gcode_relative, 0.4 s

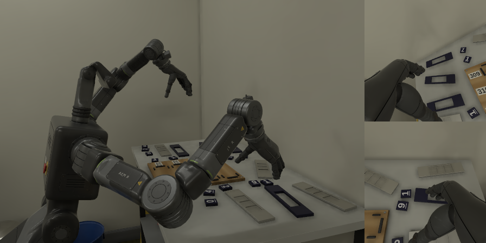R 536 -445 100, 4 54 -84, 82 -50 -28, 96, tips 15 -12 123, 21 106 124, 4 106 125, -13 107 122, -28 104 102. L 515 43 289, 0 0 -100, -100 0 0, 96, tips 15 12 123, 21 -106 124, 4 -106 125, -13 -107 122, -28 -104 102. Base. Camera -47 -1084 404, 45 87 -19, 89 -46 -3

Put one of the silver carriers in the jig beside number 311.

T1 G91 G1 X67.1 Y75.1 Z-6.5 A-8.8 B4.9 C-0.4 S96.0
T2 G91 G1 X-0.2 Y0.3 Z0.1
